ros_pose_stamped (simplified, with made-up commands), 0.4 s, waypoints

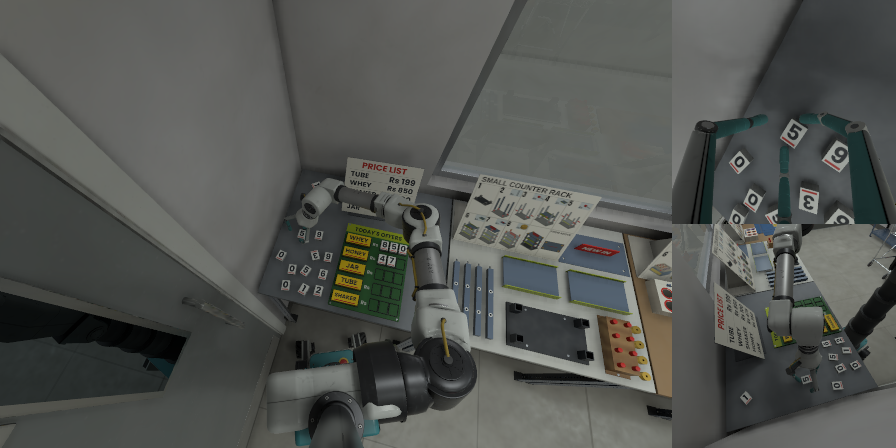R 597 83 30, 10 31 -95, -32 -89 -33, 56, tips 0 -35 200, 30 17 200, -29 18 199. Base. Camera 45 -13 1154, 45 -5 -89, -12 -99 0
pose: {position: {x: 0.5973, y: 0.0832, z: 0.0297}, orientation: {x: -0.971, y: 0.171, z: -0.025, w: 0.163}}
gripper: {position: 0.0560}
thumb: {thumb_x: 0.0000, thumb_y: -0.0346, thumb_z: 0.1996}
index: {index_x: 0.0300, index_y: 0.0165, index_z: 0.1999}
middle: {middle_x: -0.0295, middle_y: 0.0176, middle_z: 0.1992}
base: {forward: 0.0000, left: 0.0000, turn_left: 0.000}

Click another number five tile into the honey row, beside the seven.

pose: {position: {x: 0.5967, y: 0.0827, z: 0.0209}, orientation: {x: -0.971, y: 0.171, z: -0.025, w: 0.163}}
gripper: {position: 0.0477}
thumb: {thumb_x: 0.0000, thumb_y: -0.0296, thumb_z: 0.1996}
index: {index_x: 0.0250, index_y: 0.0145, index_z: 0.1999}
middle: {middle_x: -0.0255, middle_y: 0.0146, middle_z: 0.2002}
base: {forward: 0.0004, left: 0.0007, turn_left: 0.000}
